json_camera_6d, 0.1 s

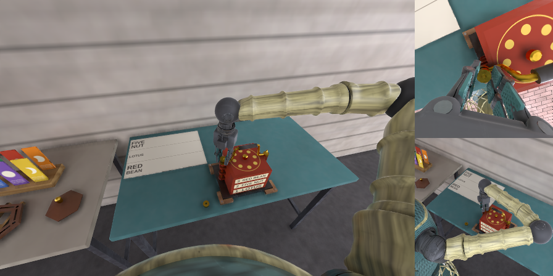R 69 82 674, 1 75 67, 91 27 -31, 25. Base. Head -10 41. Camera 695, 0 -75 -66
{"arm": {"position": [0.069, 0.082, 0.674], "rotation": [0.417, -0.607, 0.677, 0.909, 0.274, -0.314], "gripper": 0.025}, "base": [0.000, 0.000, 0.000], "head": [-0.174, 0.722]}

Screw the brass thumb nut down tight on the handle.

{"arm": {"position": [0.069, 0.082, 0.674], "rotation": [0.763, -0.431, 0.482, 0.647, 0.506, -0.571], "gripper": 0.000}, "base": [0.000, 0.000, 0.000], "head": [-0.171, 0.722]}
